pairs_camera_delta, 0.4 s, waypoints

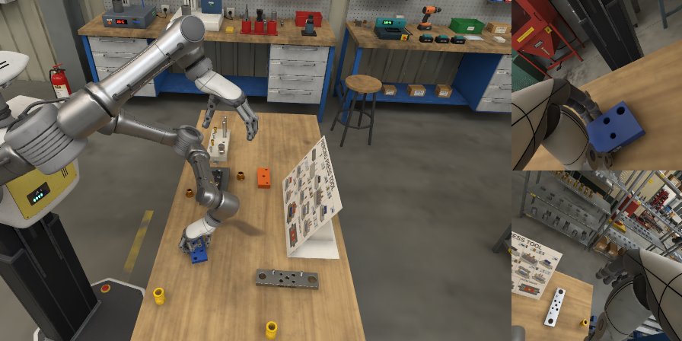R -67 -111 863, -4 78 63, 96 21 -20, 104, tips 9 -10 133, 25 112 135, 7 113 135, -11 113 131. L -216 279 1257, -3 78 63, 95 -16 25, 49, tips 13 -19 134, 26 -84 135, 7 -84 135, -11 -44 65. Base. Camera 1031, 3 -78 -63

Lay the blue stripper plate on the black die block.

R: position x=+0 y=+0 z=+0 rotation rx=+0.0 ry=+0.0 rz=-0.1 | L: position x=+4 y=-45 z=-18 rotation rx=+0.5 ry=-5.5 rz=-4.5 grip=-14 thumb thumb_x=+4 thumb_y=-42 thumb_z=-14 index index_x=-2 index_y=+23 index_z=-5 middle middle_x=-1 middle_y=+23 middle_z=-7 ring ring_x=+0 ring_y=-2 ring_z=-5 | base forward=+0 left=+0 turn_left=+0.0
